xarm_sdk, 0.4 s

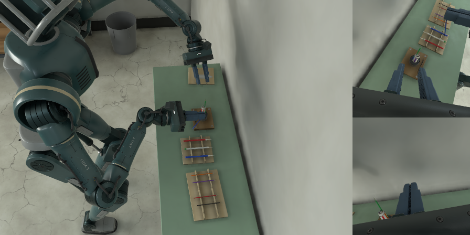R 522 -92 166, 99 8 -15, 8 -100 0, 2. L 548 89 162, 17 -64 -75, -97 -26 0, 28. Base. Camera 374 -865 1154, 4 61 -79, 100 -8 0
right.set_servo_cartesian([521.6, -92.5, 166.1, 178.9, -81.6, 5.8])
right.set_gripper_position(12)
left.set_servo_cartesian([548.2, 89.5, 162.3, 179.9, -41.3, -75.0])
left.set_gripper_position(213)
base.move(0.0, 0.0, 0.0)

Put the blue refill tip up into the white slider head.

right.set_servo_cartesian([509.3, -24.7, 179.0, 1.7, -81.0, 181.0])
right.set_gripper_position(0)
base.move(-0.1, 0.1, 0.0)
